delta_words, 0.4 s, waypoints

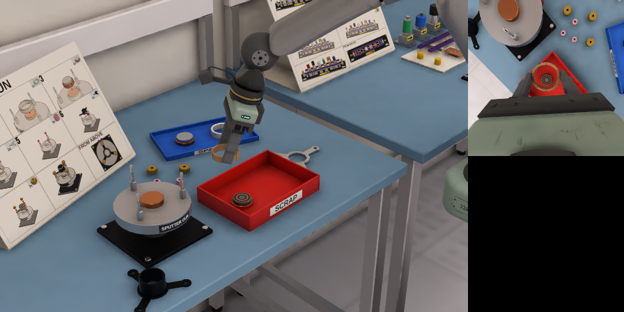R -30 810 1385, -31 95 -4, -12 0 99, 57. Base. Camera 1810, -1 51 86, 100 2 0

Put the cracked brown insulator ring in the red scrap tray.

R right 97 down 67 away 62 cw 4 tipright 1 close 10 B500500500
